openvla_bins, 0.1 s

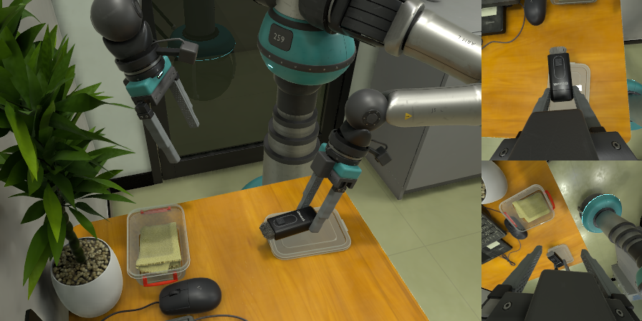R -100 -39 745, 32 72 62, 29 -70 66, 80. L 128 105 808, -33 82 47, -33 -57 75, 43. Camera 1440, 0 -74 -67

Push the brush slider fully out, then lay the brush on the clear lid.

128 128 128 128 128 128 255 139 131 136 132 133 136 105
